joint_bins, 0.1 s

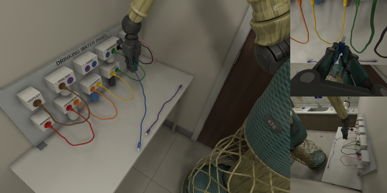R joints 150 20 -24 117 -12 -27 39, 576 -522 294, 0 -3 -100, -85 -52 1, 13. Torso joints 782. Base. Camera 683 231 867, -17 -67 -72, -98 20 4

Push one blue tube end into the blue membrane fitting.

128 135 130 117 122 119 116 0 128 128 128 128
